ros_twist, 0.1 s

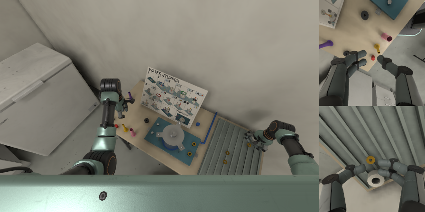R 361 -580 845, 1 0 -100, 87 49 0, 24, tips 0 -21 129, 12 20 131, -12 20 131. L 498 209 992, 0 0 -100, -100 1 0, 24, tips 0 21 145, 12 -20 146, -12 -20 147. Base. Head 0 57. Camera 123 -2 1654, 54 0 -84, 0 -100 0

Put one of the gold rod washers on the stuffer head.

right_twist: {linear: {x: -0.016, y: -0.003, z: -0.084}, angular: {x: 0.00, y: 0.05, z: 0.00}}
right_gripper: {position: 0.024}
right_thumb: {thumb_x: 0.000, thumb_y: 0.000, thumb_z: 0.000}
right_index: {index_x: 0.000, index_y: 0.000, index_z: 0.000}
right_middle: {middle_x: 0.000, middle_y: 0.000, middle_z: 0.000}
left_twist: {linear: {x: 0.000, y: 0.000, z: 0.000}, angular: {x: 0.00, y: 0.00, z: 0.00}}
left_gripper: {position: 0.024}
left_thumb: {thumb_x: 0.000, thumb_y: 0.000, thumb_z: 0.000}
left_index: {index_x: 0.000, index_y: 0.000, index_z: 0.000}
left_middle: {middle_x: 0.000, middle_y: 0.000, middle_z: 0.000}
cmd_vel: {linear: {x: 0.000, y: 0.000}, angular: {z: 0.00}}
head: {pan: 0.00, tilt: 0.00}
